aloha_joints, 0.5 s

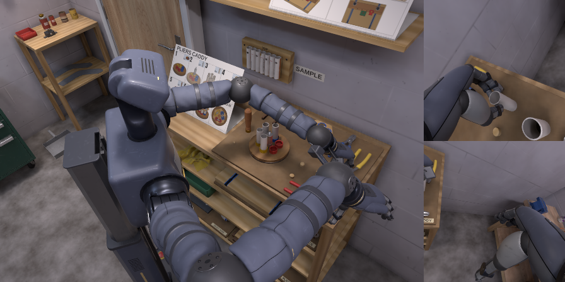R joints -12 126 18 115 100 -49 42, 505 -328 306, 0 0 -100, 100 0 0, 96, tips 15 -12 123, 21 106 124, 4 106 125, -13 107 122, -28 104 102. L joints 87 2 -100 62 57 -64 72, 674 -51 86, 0 0 -100, -100 -1 0, 18, tips 14 -31 123, 24 -64 125, 6 -62 124, -10 -40 61, -21 -39 55. Torso joints 715. Base. Camera 113 -656 1004, 13 70 -70, 96 -27 -9
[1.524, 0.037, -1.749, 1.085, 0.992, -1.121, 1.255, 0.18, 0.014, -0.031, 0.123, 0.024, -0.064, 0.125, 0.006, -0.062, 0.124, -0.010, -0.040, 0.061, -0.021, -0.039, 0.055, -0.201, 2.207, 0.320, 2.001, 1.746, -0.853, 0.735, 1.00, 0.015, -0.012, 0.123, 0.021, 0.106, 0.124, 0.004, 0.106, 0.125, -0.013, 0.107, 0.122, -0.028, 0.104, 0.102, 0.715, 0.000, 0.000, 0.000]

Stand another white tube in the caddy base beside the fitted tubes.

[1.625, 0.109, -1.725, 1.222, 1.050, -1.217, 1.294, 0.03, 0.018, -0.048, 0.118, 0.022, -0.053, 0.122, 0.006, -0.056, 0.122, -0.010, -0.041, 0.057, -0.021, -0.040, 0.052, -0.201, 2.208, 0.324, 2.000, 1.748, -0.856, 0.735, 1.00, 0.015, -0.012, 0.123, 0.021, 0.106, 0.124, 0.004, 0.106, 0.125, -0.013, 0.107, 0.122, -0.028, 0.104, 0.102, 0.714, 0.000, 0.000, 0.001]
